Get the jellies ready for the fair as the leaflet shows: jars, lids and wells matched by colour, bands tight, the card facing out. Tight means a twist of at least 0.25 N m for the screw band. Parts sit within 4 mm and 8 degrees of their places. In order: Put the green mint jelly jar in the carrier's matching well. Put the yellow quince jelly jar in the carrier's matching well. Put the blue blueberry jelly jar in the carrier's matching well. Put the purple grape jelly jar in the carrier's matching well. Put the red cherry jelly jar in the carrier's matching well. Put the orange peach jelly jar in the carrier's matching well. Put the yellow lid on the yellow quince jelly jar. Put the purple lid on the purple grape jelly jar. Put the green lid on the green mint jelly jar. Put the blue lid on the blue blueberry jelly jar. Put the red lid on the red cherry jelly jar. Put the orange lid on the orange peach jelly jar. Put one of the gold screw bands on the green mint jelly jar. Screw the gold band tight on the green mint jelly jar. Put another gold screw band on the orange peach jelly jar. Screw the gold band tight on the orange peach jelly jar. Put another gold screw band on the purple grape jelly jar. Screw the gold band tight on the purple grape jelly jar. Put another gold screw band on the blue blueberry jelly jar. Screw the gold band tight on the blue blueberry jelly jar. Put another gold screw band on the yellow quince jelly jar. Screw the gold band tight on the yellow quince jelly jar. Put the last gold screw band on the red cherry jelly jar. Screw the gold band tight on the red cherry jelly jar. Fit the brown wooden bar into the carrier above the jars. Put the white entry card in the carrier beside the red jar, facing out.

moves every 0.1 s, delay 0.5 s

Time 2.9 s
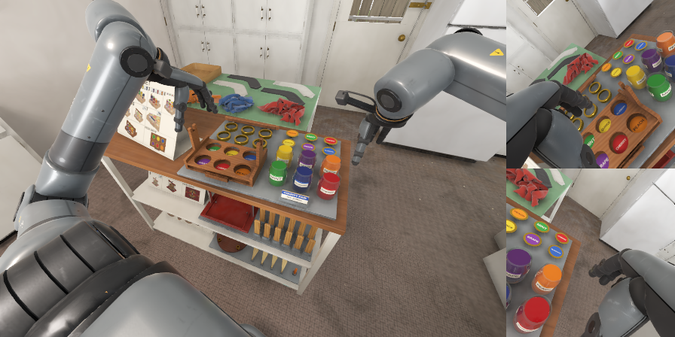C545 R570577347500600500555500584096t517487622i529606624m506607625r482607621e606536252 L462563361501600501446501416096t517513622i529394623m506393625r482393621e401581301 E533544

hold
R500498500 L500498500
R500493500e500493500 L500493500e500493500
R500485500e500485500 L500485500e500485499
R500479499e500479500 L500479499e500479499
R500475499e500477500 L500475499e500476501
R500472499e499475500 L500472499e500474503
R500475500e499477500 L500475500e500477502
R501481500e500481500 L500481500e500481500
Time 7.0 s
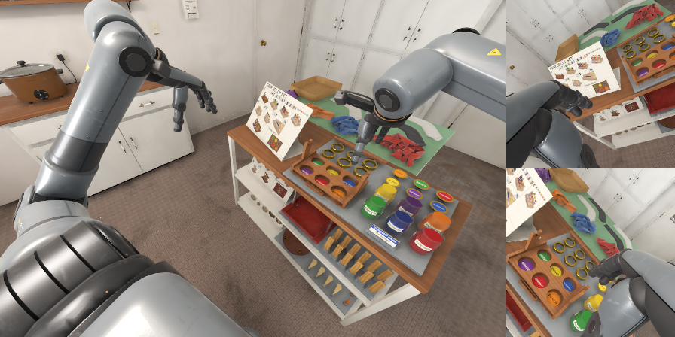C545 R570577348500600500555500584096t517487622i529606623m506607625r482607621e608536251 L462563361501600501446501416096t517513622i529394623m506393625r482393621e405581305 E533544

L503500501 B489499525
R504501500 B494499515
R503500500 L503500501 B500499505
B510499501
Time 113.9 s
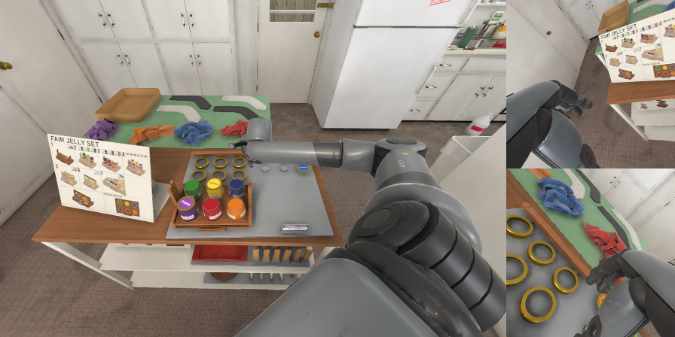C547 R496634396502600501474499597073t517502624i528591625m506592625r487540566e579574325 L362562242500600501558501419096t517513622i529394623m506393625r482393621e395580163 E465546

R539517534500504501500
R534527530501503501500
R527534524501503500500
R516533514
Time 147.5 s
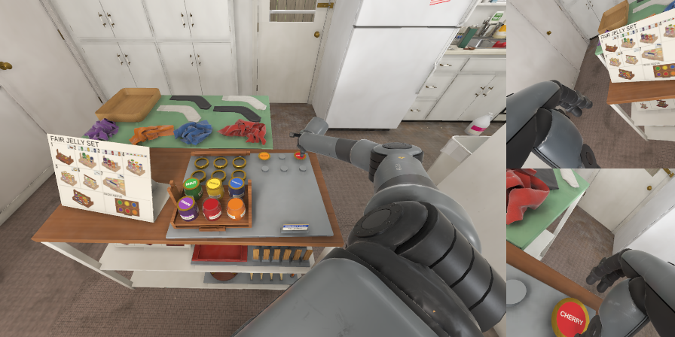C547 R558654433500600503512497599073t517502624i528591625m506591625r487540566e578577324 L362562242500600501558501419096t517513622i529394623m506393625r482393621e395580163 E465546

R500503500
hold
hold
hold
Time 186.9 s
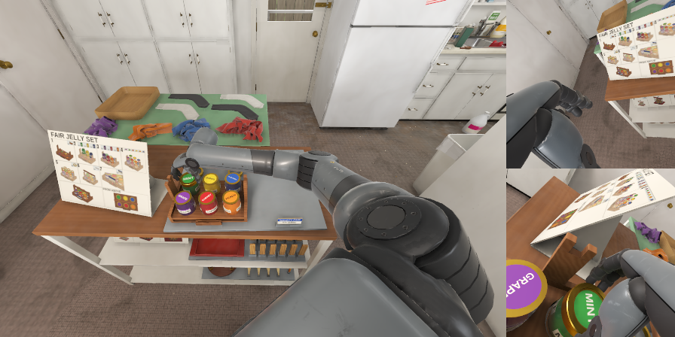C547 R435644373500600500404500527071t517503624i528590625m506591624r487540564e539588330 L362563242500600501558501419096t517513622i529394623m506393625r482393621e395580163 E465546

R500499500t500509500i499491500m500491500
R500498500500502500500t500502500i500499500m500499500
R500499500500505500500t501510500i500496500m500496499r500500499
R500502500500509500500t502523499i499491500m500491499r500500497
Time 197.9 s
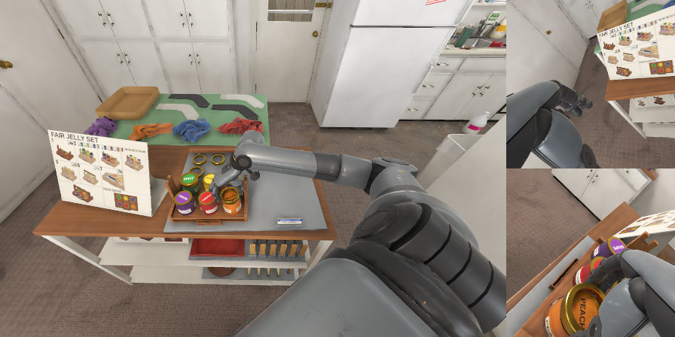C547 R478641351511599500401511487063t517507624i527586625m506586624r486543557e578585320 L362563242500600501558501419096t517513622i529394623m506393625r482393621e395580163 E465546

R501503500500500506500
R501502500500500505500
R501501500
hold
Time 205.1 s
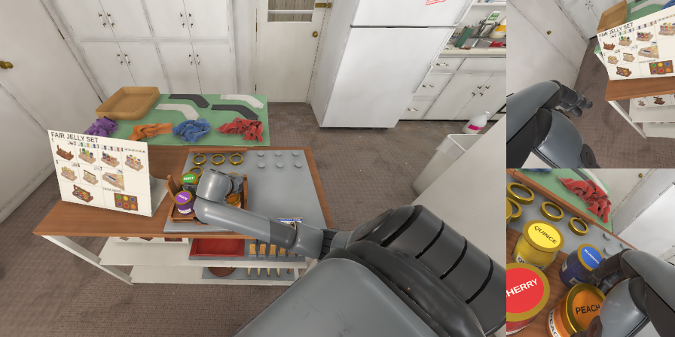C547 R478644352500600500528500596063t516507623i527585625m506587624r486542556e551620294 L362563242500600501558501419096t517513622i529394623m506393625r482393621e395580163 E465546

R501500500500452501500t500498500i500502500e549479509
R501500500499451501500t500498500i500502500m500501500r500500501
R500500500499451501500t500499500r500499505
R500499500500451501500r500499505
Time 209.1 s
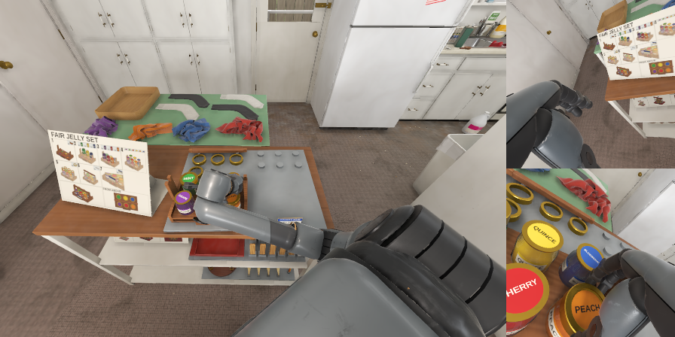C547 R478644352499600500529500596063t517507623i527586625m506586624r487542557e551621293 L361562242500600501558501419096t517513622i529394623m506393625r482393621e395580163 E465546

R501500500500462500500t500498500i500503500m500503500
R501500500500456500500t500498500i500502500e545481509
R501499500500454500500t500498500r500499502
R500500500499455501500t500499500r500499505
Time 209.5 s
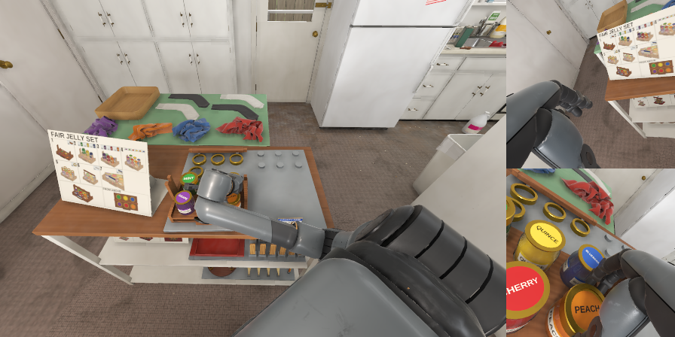C547 R478644351500600500524500597066t516505623i527587625m506587625r487542557e552620293 L362562242500600501558501419096t517513622i529394623m506393625r482393621e395580163 E465546

R500500500499454501500r500498506
R500499500500454501500r500499506
R501499500500454501500t501501500r500500505
R501499500499454501500
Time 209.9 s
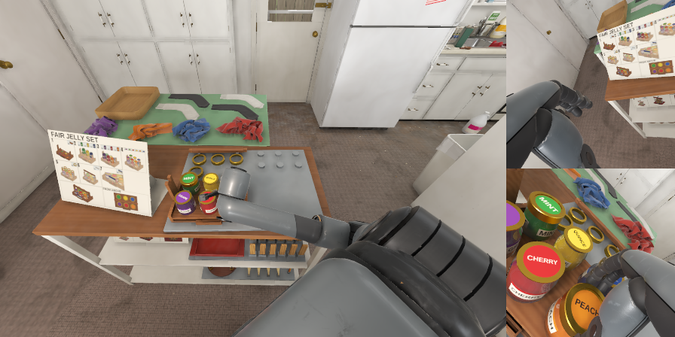C547 R478644351501600500468500595071t516503623i528590625m506590625r487542557e567615296 L362562242500600501558501419096t517513622i529394623m506393625r482393621e395580163 E465546

R501499501499458501500r500500502
R500499501499474501500
R500499501499490501500
R500499500
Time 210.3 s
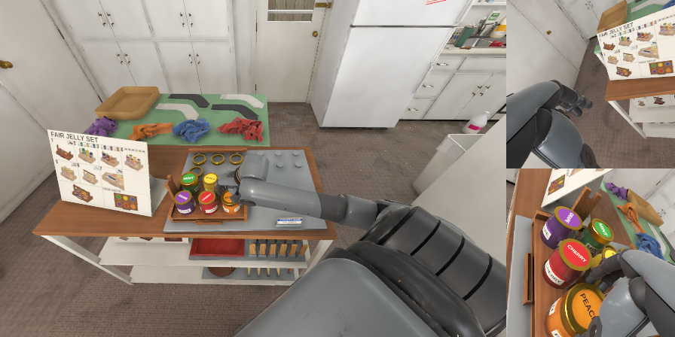C547 R478644351501600501415501553072t516503623i528590625m506591625r487540564e581602303 L362562242500600501558501419096t517513622i529394623m506393625r482393621e395580163 E465546

hold
hold
hold
R500501500
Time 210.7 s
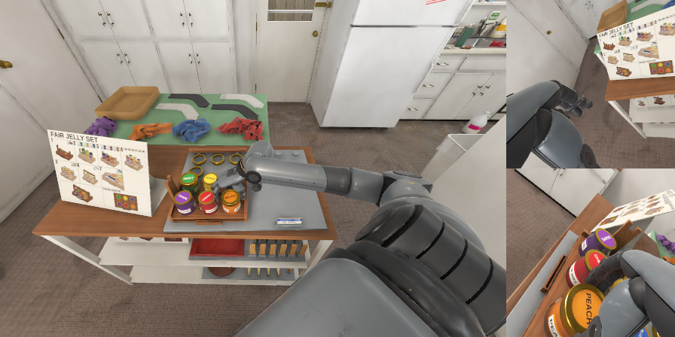C547 R478644350500600501400500506071t517503623i528590625m506591625r487540567e584589313 L362562242500600501558501419096t517513622i529394623m506393625r482393621e395580163 E465546

hold
hold
hold
Rt500507500i499494500m500494500
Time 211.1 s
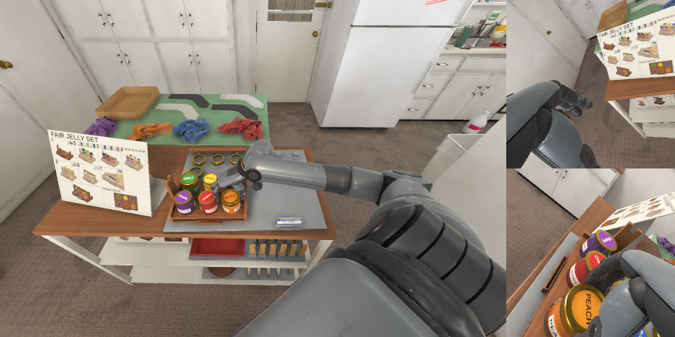C547 R478643351500600500400500506071t517503623i528590625m506591625r487540567e583589314 L362562242500600501558501419096t517513622i529394623m506393625r482393621e395580163 E465546

R500499500500501500500t500511500i499489500m500489500
R500498500500503500500t500505500i500498500m500498500
R500500500500506500500t501516499i500495500m500494499r500500498
R500505500500511500500t502528497i499490500m500489498r500500497
R500511500501516499500t502533495i499486499m500485497r500500497
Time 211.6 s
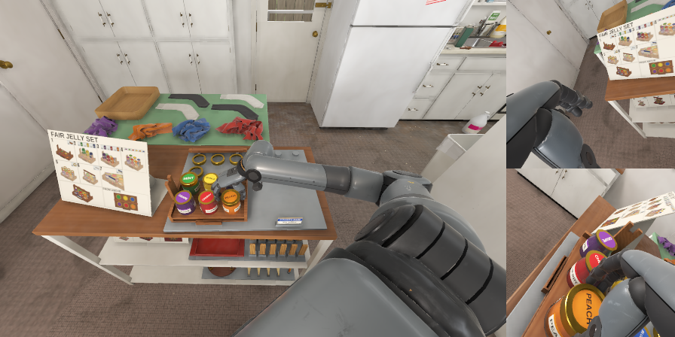C547 R478644351500600500400500506070t517504623i528590625m506590625r487540567e583589314 L362562242500600501558501419096t517513622i529394623m506393625r482393621e395580163 E465546

R500514500500524499500t502535494i499484499m500483497r500500497
R500514500499533499500r500500497
R501512501499540499500r500500497
R501512501499543499500r500500497
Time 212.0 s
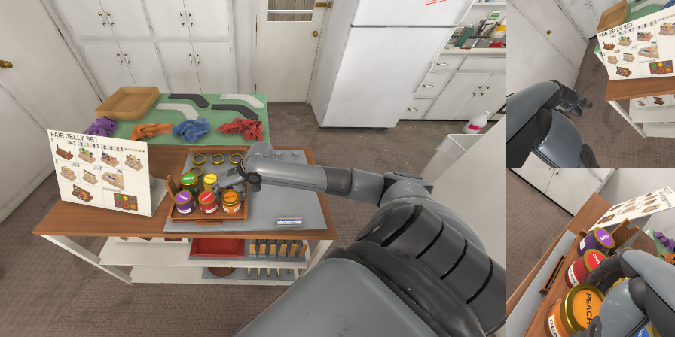C547 R478644351500600500401500513063t517507623i527586625m506587625r487540566e584589313 L362562242500600501558501419096t517513622i529394623m506393625r482393621e395580163 E465546

R501512501499541499500
R501512501500536499500r500501497
R501512501500534499500
R501512500499533498500
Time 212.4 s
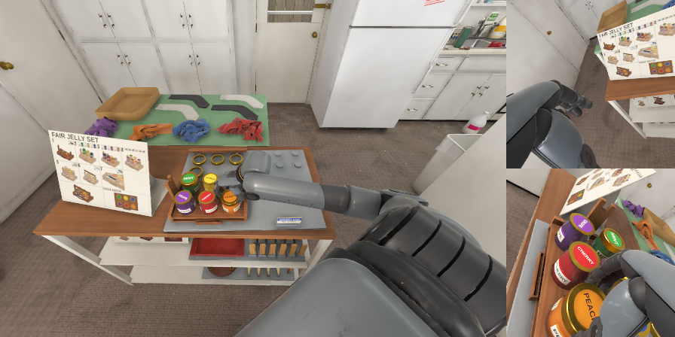C547 R477645352500600501414500551061t515508623i527585625m506586624r487540562e583597308 L361562242500600501558501419096t517513622i529394623m506393625r482393621e394580164 E465546

R502512501499526498500r500501499
R502512501499513499500
hold
hold
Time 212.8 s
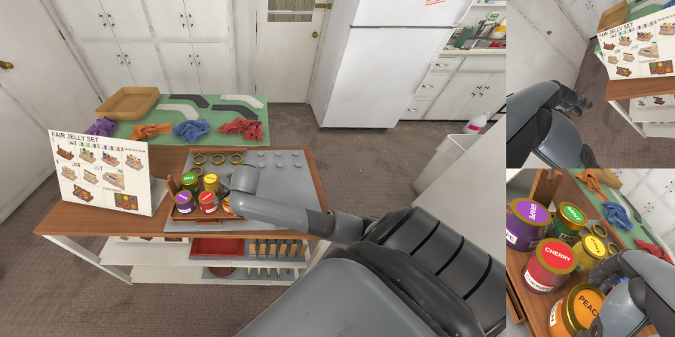C547 R478645352499600501456499590061t514508623i527585625m506587624r487541558e574611298 L362562242500600501558501419096t517513622i529394623m506393625r482393621e395580164 E465546

hold
R502502501499501499500t505517499i499492500m500491499
R503503501499502499500t499500500i500499500m500499500
R503505501499502499500t498499500i500501500m500501500
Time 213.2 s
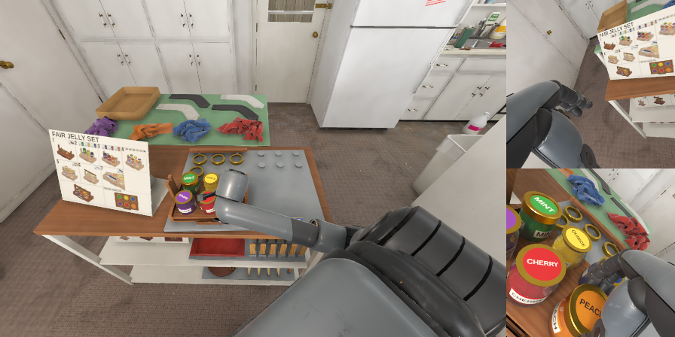C547 R478645352499600501482499598061t509509623i527584625m506587624r487542557e565617295 L362562242500600501558501419096t517513622i529394623m506393625r482393621e395580164 E465546

R503504499t498500500i500502500m500502500
R501501499t499500500i500502500m500503500
R500497500t500499500i500502500m500503500
R499489501t503494500i501505500m500505500r500499504
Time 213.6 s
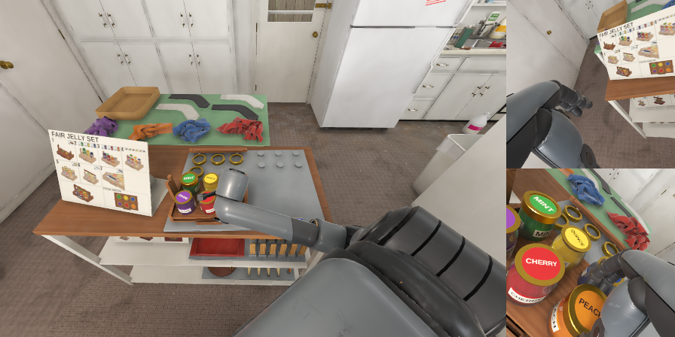C547 R478644351500600501482499598062t511508623i527585625m506588624r487542557e565617294 L362562242500600501558501419096t517513622i529394623m506393625r482393621e395580163 E465546

R497479503500499500500t506495500i501506500m500503500r500498506 L500500499
R490470508500494500500t506497501i500502500m500500501r500498506 L500500499
R483466515500488500500t505500501m500498500r500500505
R475472523500483500500r500500504
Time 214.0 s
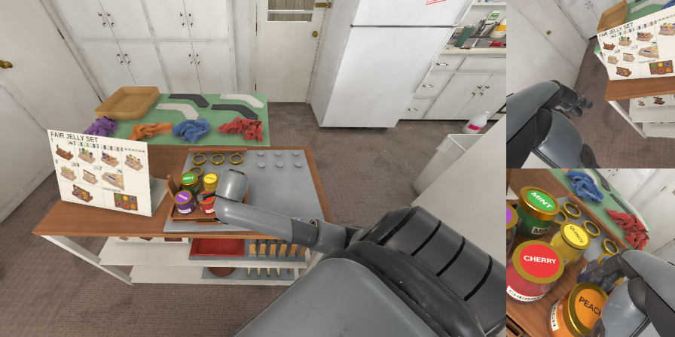C547 R478645351501600500484500599067t508505623i527588625m506590624r487542557e565617294 L362562242500600501558501419096t517513622i529394623m506393625r482393621e395580163 E465546

R470483529499481500500
R467492531499481500500t501501500
R467499531500481500500r500500501e481483527
R467506531500481500500
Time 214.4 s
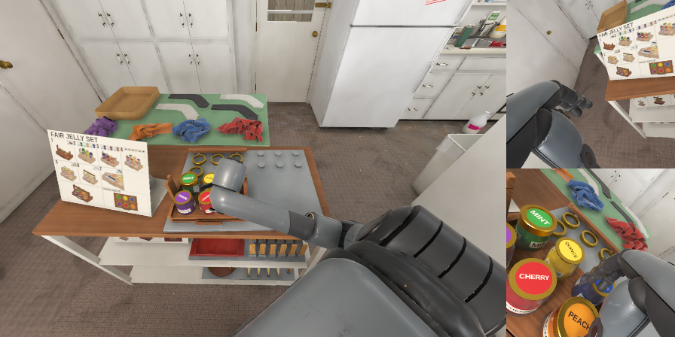C547 R475635354501600500478500597076t514501623i528592625m506593625r487540563e562616297 L361562241500600501558501419096t517513622i529394623m506393625r482393621e395580163 E465546

R470511530500482501500 L500500500
R478516521500485501500
R487519512501488501500
R495513505 L501500500
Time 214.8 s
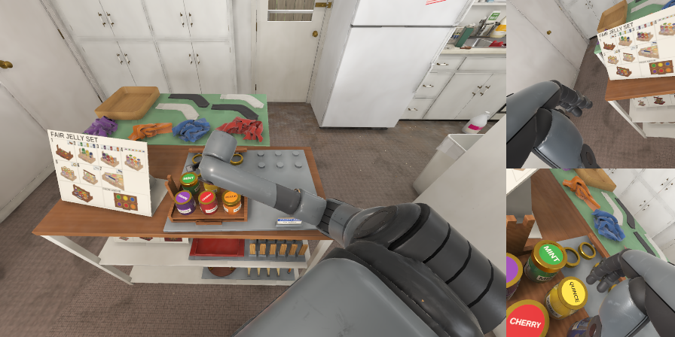C547 R462628365502600499452502587073t517502624i528592625m506591624r487540566e553611309 L362562241500600501558501419096t517513622i529394623m506393625r482393621e395580163 E465546

hold
R501501499500500500500
hold
B501500500
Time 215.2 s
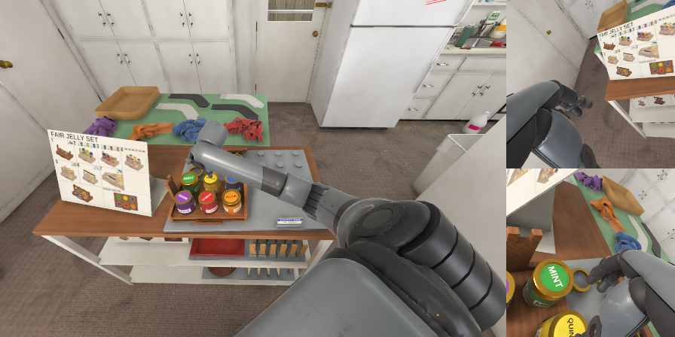C547 R451633376502600499432502573073t517502624i528592625m506591624r487540567e545605317 L361562241500600501558501419096t517513622i529394623m506393625r482393621e395580163 E465546

B509500500
B524500500
B538500501
B549500501
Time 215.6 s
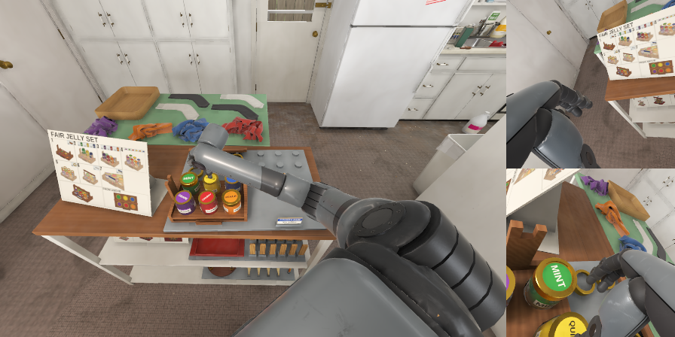C547 R450635377502600500429502570073t517502624i528592625m506591624r487540567e544605318 L362562242500600501558501419096t517513622i529394623m506393625r482393621e395580163 E465546

B552500500
B549500500
B540500500
B525500500
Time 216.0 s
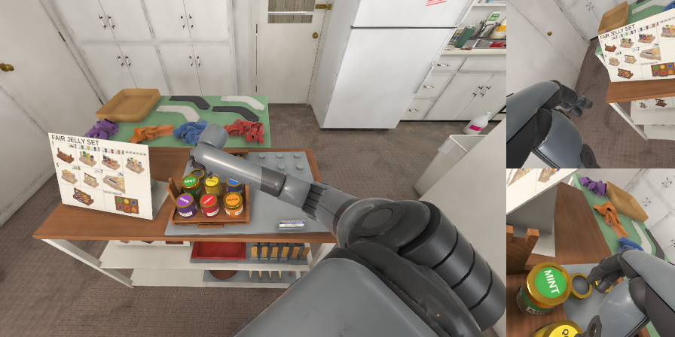C547 R449634378501600500429501571073t517502624i528592625m506591624r487540567e544605318 L361562242499600501558502419096t517513622i529394623m506393625r482393621e395580163 E465546

hold
hold
hold
hold
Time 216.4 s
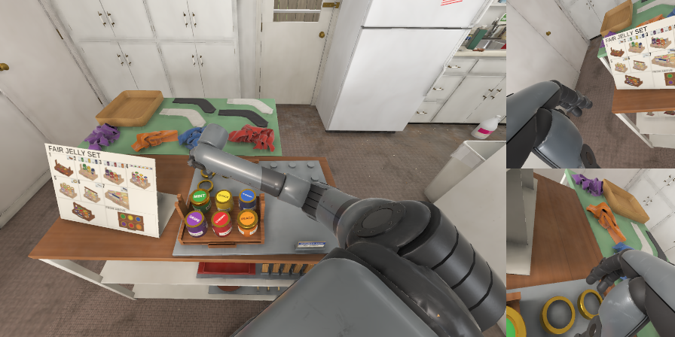C547 R450636376502600499429502571073t517502624i528592625m506591624r487540567e547604314 L362563241500600500558500418096t517513622i529394623m506393625r482393621e397580160 E465546

hold
R498511502
R499520500
R499530498
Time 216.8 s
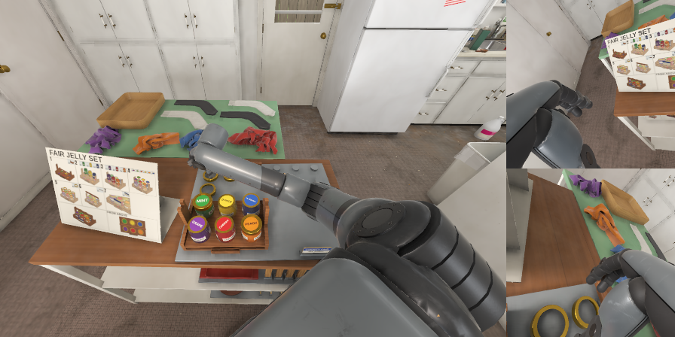C547 R450635377502600500429502571073t517502624i528592625m506591624r487540567e544605318 L362562242500600501558501419096t517513622i529394623m506393625r482393621e395580163 E465546

R498537498
R498534499
R498525499
R499513500
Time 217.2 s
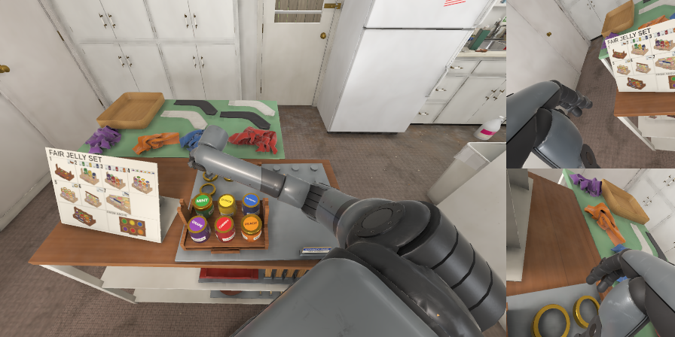C547 R450638377502600499429502571073t517502624i528592625m506591624r487540567e545605317 L362562242500600501558501419096t517513622i529394623m506393625r482393621e395580162 E465546

hold
hold
R500499499
L500500499
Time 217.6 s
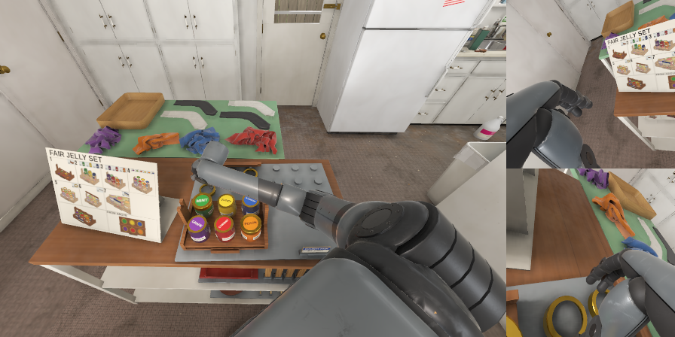C547 R449652377502600499429502571073t517502624i528592625m506591624r487540567e543608314 L362562242500600501558501419096t517513622i529394623m506393625r482393621e395580163 E465546

hold
R500503500t500496500i500503500m500504500 L500500500
R501508500500499500500
R501515499
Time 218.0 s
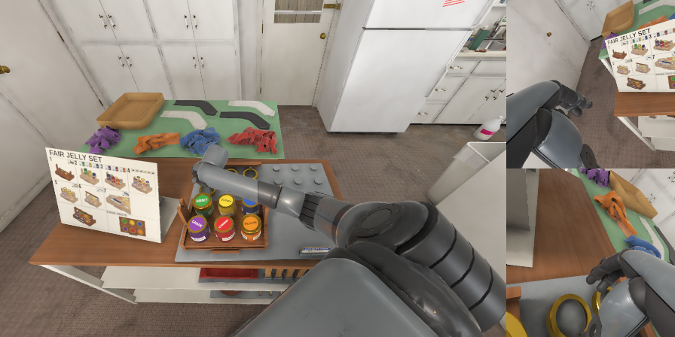C547 R448654377502600500429502571073t517502624i528592625m506591624r487540567e542609313 L362562242500600501558501419096t517513622i529394623m506393625r482393621e395580163 E465546

R500521499500499501500i500501500
R501522499500499501500
R501517500500499501500
R500511500
hold
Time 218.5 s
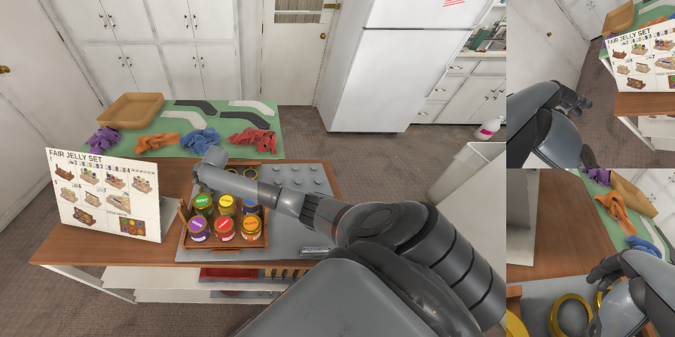C547 R449656377502600500429502570079t517499624i528594625m506594624r487540567e542609313 L362562241500600501558501419096t517513622i529394623m506393625r482393621e395580163 E465546

hold
hold
hold
hold
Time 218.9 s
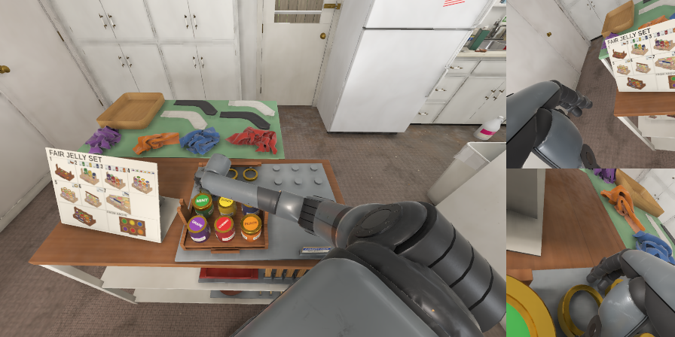C547 R449664376501600499428501569081t517498624i528595625m506595624r487540567e542610311 L362562241500600501558501419096t517513622i529394623m506393625r482393621e395580163 E465546

hold
R500499500
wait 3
Rt500506500i500495500m500494500
Rt500511500i499489500m500489500
Rt500507500i500497500m500496500r500500499
Rt500501500i500499500m500499500r500501500
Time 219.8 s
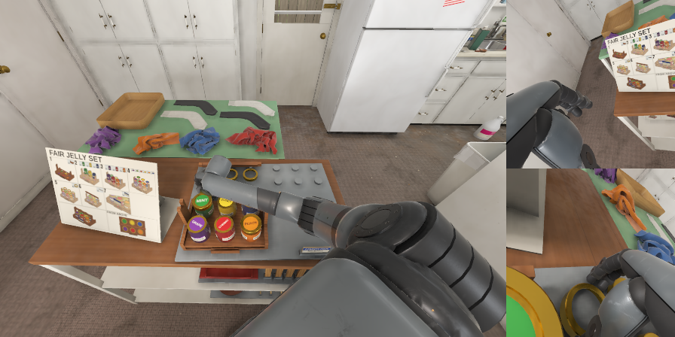C547 R449665376501600500428501569081t517498624i528595625m506595624r487540567e542611311 L362562241500600501558501419096t517513622i529394623m506393625r482393621e395580163 E465546

Rt500506500i500497500m500496500
Rt501519499i499489500m500489499r500500498
Rt502531496i499484499m500484498r500500497
Rt502531496i499485499
Ri499485499m500484498r500500497
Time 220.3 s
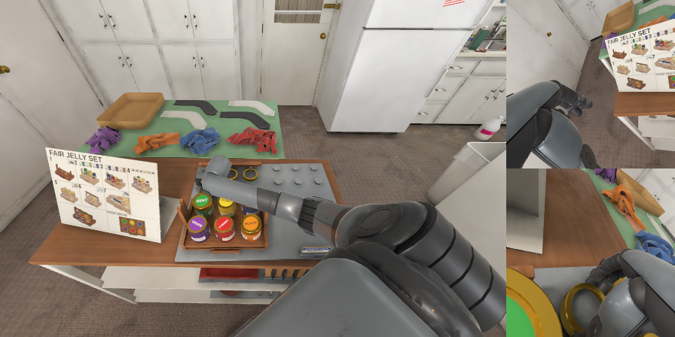C547 R449665376501600500428501569067t517505624i527589625m506589624r487540566e541611311 L362562241500600501558501419096t517513622i529394623m506393625r482393621e395580163 E465546

R500499500t502526497i499487499m500486498r500500497
R500494500t502523497i499488499m500488498
R500485500t502521498i499490499m500489498r500500497
R501474499500492500500t502519499i499491500m500490499
R501464498500478500500t502517499i499493500m500491499r500501497
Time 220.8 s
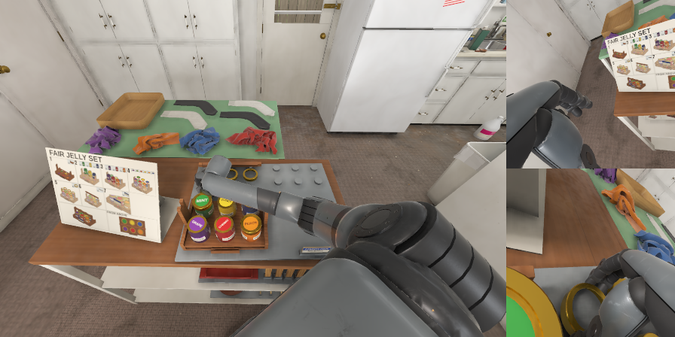C547 R449665376501600500428501569062t516508624i527586625m506586624r487541564e541611311 L362562241500600501558501419096t517513622i529394623m506393625r482393621e395580163 E465546

R501457497500466500500t502515499m500492499
R501456494499459500500t502514500i500493500r500501498
R501456491499455500500r500501498
R500456487499453501500
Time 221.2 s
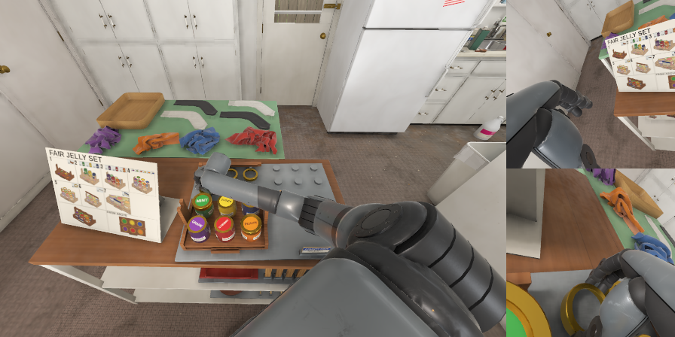C547 R449661376501600500427501568062t516507624i527585625m506586624r487541560e542610311 L362562241500600501558501419096t517513622i529394623m506393625r482393621e395580163 E465546

R501459481499453501500t501518499i499492500
R501462475499452500500t501521499i499491500m500490499
R502468470498452500500t501522498i499490500
R503475464498453500500
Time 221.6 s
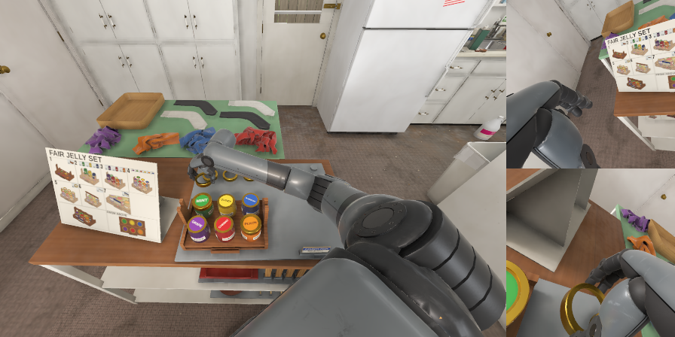C547 R449643374501600501402501522063t517506624i527586625m506586625r487542557e548601321 L361562241500600501558501419096t517513622i529394623m506393625r482393621e395580163 E465546

R503483459499453499500m500489498
R503492456499453499500
R503498455499453499500e480493502
R503501455499453500500e484480508
